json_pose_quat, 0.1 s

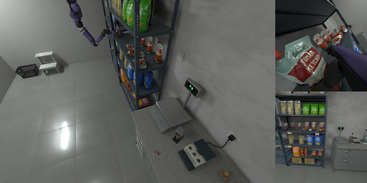R 320 566 392, 3 99 -16, 99 -1 13, 93, tips 14 -31 109, 21 124 104, 4 126 109, -13 127 105, -31 120 82. Base. Camera 2379 65 1101, -65 27 -71, 38 92 0
{"arm": {"position": [0.320, 0.566, 0.392], "rotation": [0.420, -0.511, -0.566, -0.492], "gripper": 0.093, "thumb": [0.014, -0.031, 0.109], "index": [0.021, 0.124, 0.104], "middle": [0.004, 0.126, 0.109], "ring": [-0.013, 0.127, 0.105], "little": [-0.031, 0.120, 0.082]}, "base": [0.000, 0.000, 0.000]}

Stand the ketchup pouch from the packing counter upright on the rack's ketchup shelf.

{"arm": {"position": [0.320, 0.560, 0.393], "thumb": [0.014, -0.032, 0.108], "ring": [-0.013, 0.127, 0.104], "little": [-0.031, 0.120, 0.083]}}
